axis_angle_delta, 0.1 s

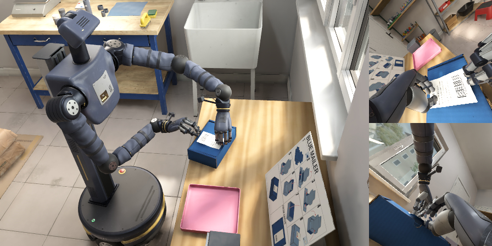R 525 50 872, 90 -18 -39, 39 -4 92, 11, tips 14 34 124, 21 60 125, 6 60 125, -10 41 61, -22 40 56. L 640 36 861, 3 0 -100, -16 99 -1, 10, tips 18 -35 123, 21 -59 124, 4 -61 124, -12 -63 122, -27 -65 109. Base. Camera 926 -1062 1961, -29 70 -65, 95 31 -9

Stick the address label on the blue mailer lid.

right position: 0.1 0.0 -0.1; rotation: 0.17 0.99 0.01 0.1; gripper: 1.7; thumb: 0.0 -0.4 0.0; index: 0.2 0.4 0.0; middle: 0.1 0.4 0.0; ring: 0.1 -0.2 0.4; little: 0.1 -0.1 0.3
left position: 0.1 0.2 -0.9; rotation: 0.84 0.52 -0.18 0.5; gripper: 1.5; thumb: -0.3 0.3 0.1; index: 0.0 -0.3 0.1; middle: 0.0 -0.2 0.1; ring: 0.0 0.0 0.0; little: 0.0 0.0 0.0
base: 0.0 0.0 0.0
